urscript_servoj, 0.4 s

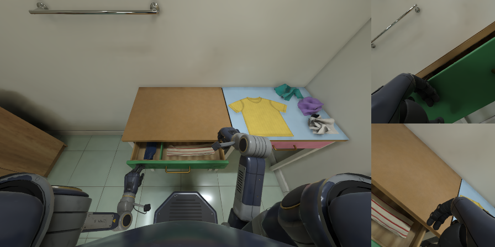R joints 57 -11 -54 131 -2 -87 -12, 375 -178 902, 1 0 -100, 100 9 1, 26, tips 15 26 124, 23 67 126, 6 67 125, -10 41 66, -21 39 60. L joints -89 -47 -2 78 -86 -81 153, 292 253 701, 66 -5 -75, -75 -5 -66, 26, tips 15 -26 124, 24 -67 125, 6 -67 126, -10 -40 66, -22 -39 59. Torso joints 597. Base. Head 0 54. Camera 103 1 1448, 58 0 -81, 0 -100 0
servoj([0.9902, -0.1997, -0.9407, 2.2880, -0.0399, -1.5257, -0.2142]) # right
rq_move(185) # right
set_thumb([0.015, 0.026, 0.124]) # right
set_index([0.023, 0.067, 0.126]) # right
set_middle([0.006, 0.067, 0.125]) # right
set_ring([-0.010, 0.041, 0.066]) # right
set_little([-0.021, 0.039, 0.060]) # right
servoj([-1.5453, -0.8220, -0.0298, 1.3578, -1.4938, -1.4062, 2.6698]) # left
rq_move(187) # left
set_thumb([0.015, -0.026, 0.124]) # left
set_index([0.024, -0.067, 0.125]) # left
set_middle([0.006, -0.067, 0.126]) # left
set_ring([-0.010, -0.040, 0.066]) # left
set_little([-0.022, -0.039, 0.059]) # left
set_torso([0.597])
set_base([0.000, 0.000, 0.0000])
set_head([0.0016, 0.9508])

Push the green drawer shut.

servoj([0.9904, -0.1989, -0.9411, 2.2870, -0.0399, -1.5250, -0.2139]) # right
rq_move(184) # right
set_thumb([0.015, 0.025, 0.124]) # right
set_index([0.024, 0.068, 0.126]) # right
set_middle([0.007, 0.068, 0.125]) # right
set_little([-0.021, 0.039, 0.059]) # right
servoj([-1.5466, -0.7935, 0.1048, 1.3131, -1.5414, -1.2990, 2.6859]) # left
rq_move(181) # left
set_middle([0.006, -0.070, 0.127]) # left
set_little([-0.021, -0.039, 0.059]) # left
set_base([0.000, 0.000, 0.0001])
set_head([-0.0008, 0.9508])
